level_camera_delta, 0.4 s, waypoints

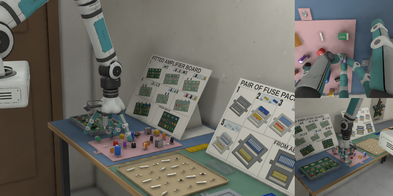R -137 621 1711, 0 100 0, 40 0 92, 6, tips 0 -10 146, 94 -30 143, 7 10 146, -7 9 146, -94 -30 143. Base. Camera 650, 0 27 96, 100 0 0

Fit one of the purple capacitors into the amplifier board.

R480478543500529500494t500521485i499500500m488484488r511484487l501500500 B500500500
